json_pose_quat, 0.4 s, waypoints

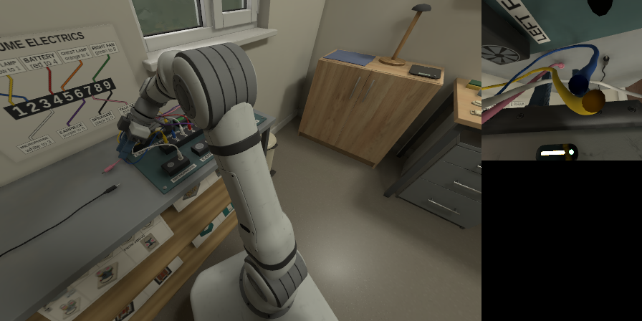R 544 292 855, -13 71 -69, -98 -18 1, 30. Base. Camera -3 116 1245, 63 -29 -71, -42 -91 0
{"arm": {"position": [0.544, 0.292, 0.855], "rotation": [0.249, -0.705, 0.591, 0.302], "gripper": 0.030}, "base": [0.000, 0.000, 0.000]}

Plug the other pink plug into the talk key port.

{"arm": {"position": [0.544, 0.292, 0.849], "rotation": [0.251, -0.704, 0.593, 0.301]}}
